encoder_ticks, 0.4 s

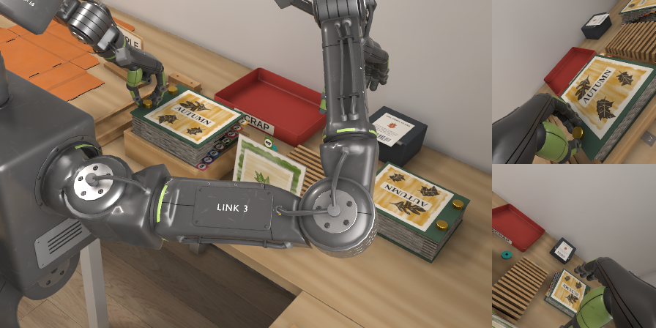R joints 117 70 -75 103 88 -95 33, 448 -354 1105, 0 1 -100, 100 -1 0, 96, tips 15 -12 123, 21 106 124, 4 106 125, -13 107 122, -28 104 102. L joints 115 41 -108 128 68 -65 76, 424 80 913, 0 -1 -100, -95 32 0, 11, tips 9 -34 124, 24 -61 125, 7 -60 124, -10 -42 56, -22 -41 51. Torso joints 304. Base. Camera -381 -715 1632, 66 43 -62, 59 -80 7
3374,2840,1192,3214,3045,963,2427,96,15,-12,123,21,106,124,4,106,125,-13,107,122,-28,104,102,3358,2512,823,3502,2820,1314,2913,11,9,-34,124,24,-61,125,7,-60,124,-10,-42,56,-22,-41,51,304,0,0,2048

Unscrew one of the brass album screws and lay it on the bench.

3373,2840,1192,3214,3045,963,2426,96,15,-12,123,21,106,124,4,106,125,-13,107,122,-28,104,102,3375,2302,824,3418,2927,992,3465,0,20,-47,120,22,-55,124,6,-56,123,-11,-43,56,-21,-41,51,304,0,0,2048
